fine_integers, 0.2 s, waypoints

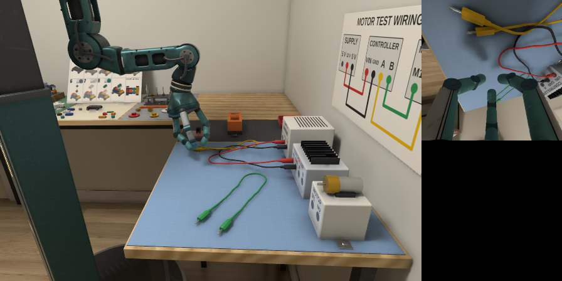R 234 -236 60, -6 -49 -87, 29 -84 45, 27, tips 0 -22 152, 19 11 152, -19 11 152. Base. Camera -211 -781 364, 63 68 -39, 72 -69 -3
23406,-23575,6046,26127,3725,-1820,2690,0,-2189,15242,1885,1088,15242,-1870,1079,15225,0,0,0

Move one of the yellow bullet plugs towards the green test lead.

24151,-22048,6055,27636,-67,-1196,2680,0,-2146,15241,1832,1064,15238,-1817,1055,15221,-4,-1,-2
